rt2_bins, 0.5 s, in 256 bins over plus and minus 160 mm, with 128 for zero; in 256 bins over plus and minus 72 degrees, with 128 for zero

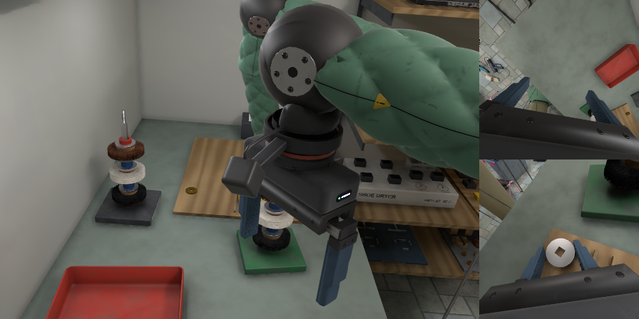R 262 -628 29, 7 70 -71, 99 -10 0, 55. L 825 -125 475, 0 0 -100, 0 -100 0, 110. Base. Camera 1091 112 777, -56 -68 -48, -79 61 6

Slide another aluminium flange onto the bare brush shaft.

0 128 128 140 128 128 128 151 128 128 128 128 128 128 0 128 128 128
